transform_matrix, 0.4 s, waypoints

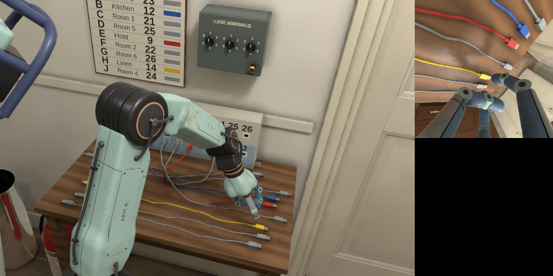R 373 -272 58, 0 -44 -90, 0 -90 44, 34, tips 0 26 111, 21 12 147, -21 13 147. Base. Camera -409 -289 843, 80 17 -57, 24 -97 6
matrix: 1.000 0.003 0.000 0.373 0.002 -0.899 -0.439 -0.272 -0.002 0.439 -0.899 0.058; gripper: 0.034; thumb: 0.000 0.026 0.111; index: 0.021 0.012 0.147; middle: -0.021 0.013 0.147
base: 0.000 0.000 0.000

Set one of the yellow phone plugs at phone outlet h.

matrix: 1.000 -0.024 -0.015 0.365 -0.028 -0.898 -0.440 -0.288 -0.003 0.440 -0.898 0.054; thumb: 0.000 0.025 0.111
